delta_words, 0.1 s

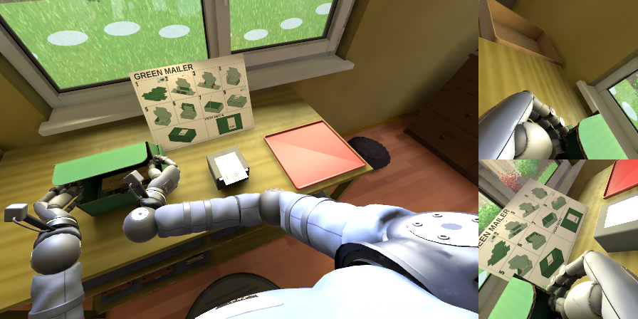R -255 458 355, -65 23 72, 76 20 62, 0, tips 14 40 124, 25 53 125, 6 56 125, -10 43 56, -22 41 51. L -462 457 275, 0 23 97, 98 -18 5, 1, tips 13 -38 125, 21 -54 125, 3 -54 127, -12 -45 121, -28 -49 110. Base. Head -20 52. Camera 589, 0 78 62, 100 0 0

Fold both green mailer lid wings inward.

R left 1 down 7 near 3 ccw 1t504515495i497493497m500494498r500500500l501499501 L right 4 down 9 tipaway 1 cw 1 tipright 1 close 1t504485495i499506497m501509496r500500500l500499500 B500500500
